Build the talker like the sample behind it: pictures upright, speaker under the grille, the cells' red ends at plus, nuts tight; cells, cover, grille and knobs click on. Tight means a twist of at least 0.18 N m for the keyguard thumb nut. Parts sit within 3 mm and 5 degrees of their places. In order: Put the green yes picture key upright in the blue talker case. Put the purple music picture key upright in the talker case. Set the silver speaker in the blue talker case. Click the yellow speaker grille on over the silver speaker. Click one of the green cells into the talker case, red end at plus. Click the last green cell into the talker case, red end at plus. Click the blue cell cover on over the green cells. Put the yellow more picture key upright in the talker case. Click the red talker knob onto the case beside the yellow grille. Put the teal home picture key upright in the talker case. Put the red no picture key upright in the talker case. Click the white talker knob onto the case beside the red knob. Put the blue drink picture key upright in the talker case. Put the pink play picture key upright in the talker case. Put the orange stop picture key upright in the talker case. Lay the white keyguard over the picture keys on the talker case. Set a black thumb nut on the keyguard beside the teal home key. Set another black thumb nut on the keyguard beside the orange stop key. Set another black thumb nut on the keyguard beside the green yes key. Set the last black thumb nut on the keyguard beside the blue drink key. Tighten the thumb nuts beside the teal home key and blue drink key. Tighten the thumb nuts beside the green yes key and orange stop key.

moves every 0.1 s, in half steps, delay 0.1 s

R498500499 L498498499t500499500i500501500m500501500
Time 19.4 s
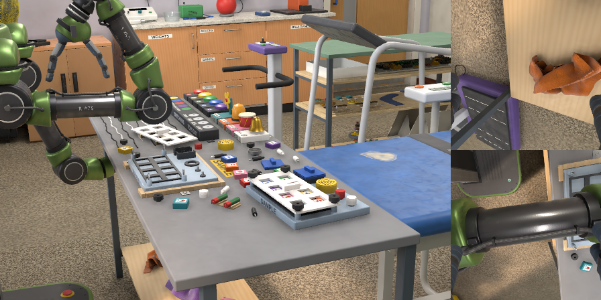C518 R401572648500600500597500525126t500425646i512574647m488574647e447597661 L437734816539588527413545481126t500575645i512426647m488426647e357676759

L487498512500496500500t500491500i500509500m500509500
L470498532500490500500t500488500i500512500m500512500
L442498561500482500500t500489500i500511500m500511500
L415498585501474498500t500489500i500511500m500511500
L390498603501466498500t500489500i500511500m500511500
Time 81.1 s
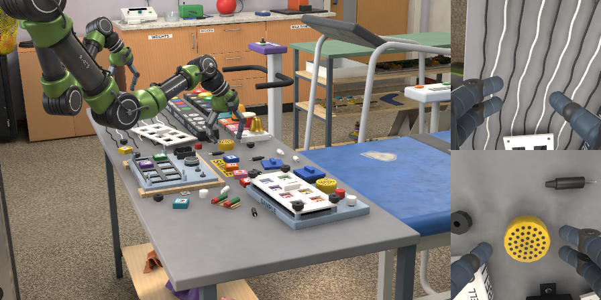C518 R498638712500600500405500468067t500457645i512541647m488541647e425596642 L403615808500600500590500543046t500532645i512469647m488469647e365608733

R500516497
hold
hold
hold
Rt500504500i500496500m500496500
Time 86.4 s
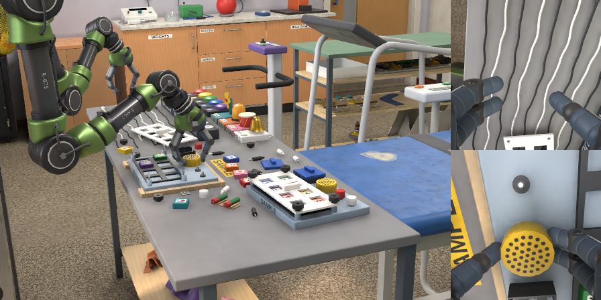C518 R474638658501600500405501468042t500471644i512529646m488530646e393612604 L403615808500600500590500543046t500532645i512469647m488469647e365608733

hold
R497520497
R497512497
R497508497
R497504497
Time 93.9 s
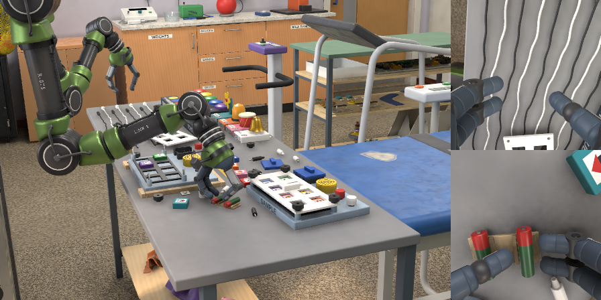C518 R494645598500600500423500564022t500480630i512519631m488520631e397612603 L403615808500600500590500543046t500532645i512469647m488469647e365608733

Rt500505500i500495500m500495500
Rt500505500i500495500m500495500
Rt500505500i500495500m500495500
Rt500505500i500495500m500495500
Rt500501500i500499500m500499500
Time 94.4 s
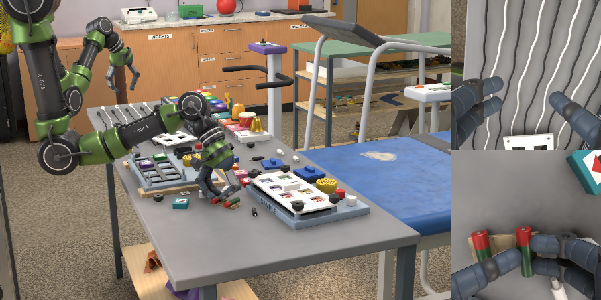C518 R494645598500600500423500564006t500488630i512512631m488512631e397612603 L403615808500600500590500543046t500532645i512469647m488469647e365608733

Rt500506496i500495497m500495497
Rt500512491i500491494m500491494
Rt500512491i500490494m500490494
Rt500512492i500489493m500489493
R498494499
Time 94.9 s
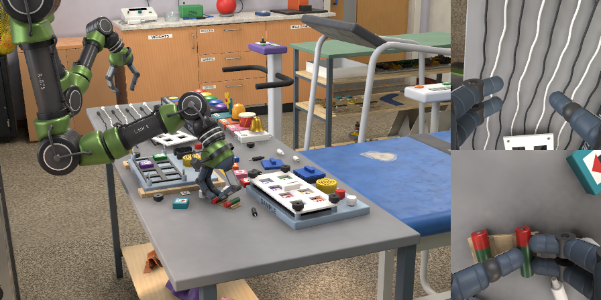C518 R494645598500600500423500564004t500490629i512511631m488511631e397612603 L403615808500600500590500543046t500532645i512469647m488469647e365608733

R498474499i500488493m500488493
R497448503500498500500t500513492
R488426526503486503500
R476418556505474507500t500514491i500487492m500487492
R463436592506462511500
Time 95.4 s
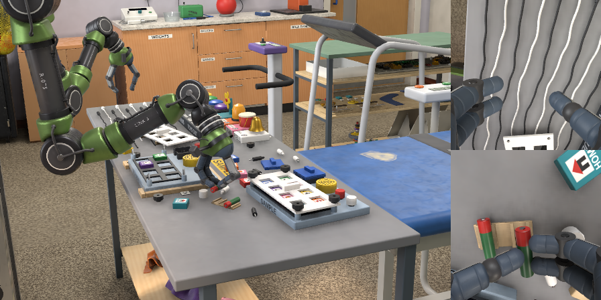C518 R493638600499600501422499562004t500490629i512511631m488511631e399612603 L403615808500600500590500543046t500532645i512469647m488469647e365608733

R452464617507454514500
R444488632507448517500
R443498636507446519500
R442500637506444521500
R443500639506444521500t500514490i500486491m500486491
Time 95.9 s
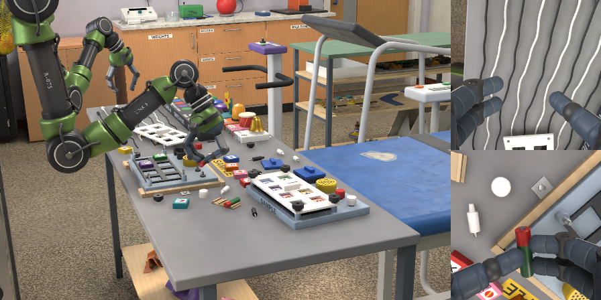C518 R483629628487599503405487528004t500490629i512511631m488511631e400611606 L403615808500600500590500543046t500532645i512469647m488469647e365608733

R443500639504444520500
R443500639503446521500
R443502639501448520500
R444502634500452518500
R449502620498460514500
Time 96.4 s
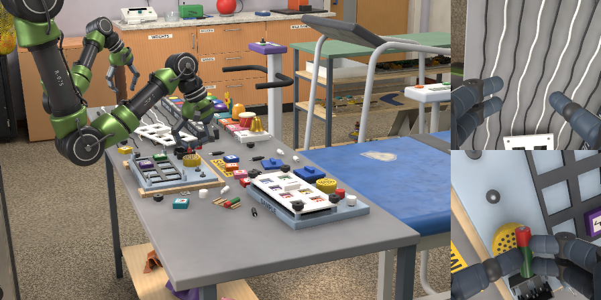C518 R471629659472596496405472488004t500490629i512511631m488511631e406610613 L403615808500600500590500543046t500532645i512469647m488469647e365608733

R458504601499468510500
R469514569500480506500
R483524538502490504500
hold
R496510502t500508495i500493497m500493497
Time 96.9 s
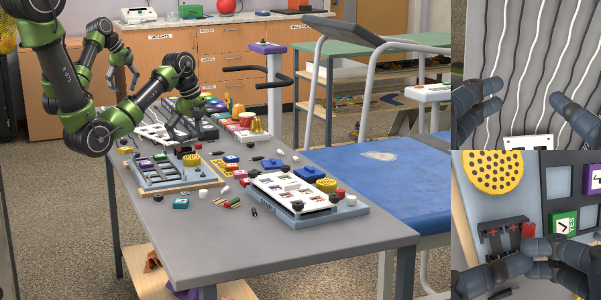C518 R464632677468594489411466470000t500498623i512503626m488503626e410608622 L403615808500600500590500543046t500532645i512469647m488469647e365608733

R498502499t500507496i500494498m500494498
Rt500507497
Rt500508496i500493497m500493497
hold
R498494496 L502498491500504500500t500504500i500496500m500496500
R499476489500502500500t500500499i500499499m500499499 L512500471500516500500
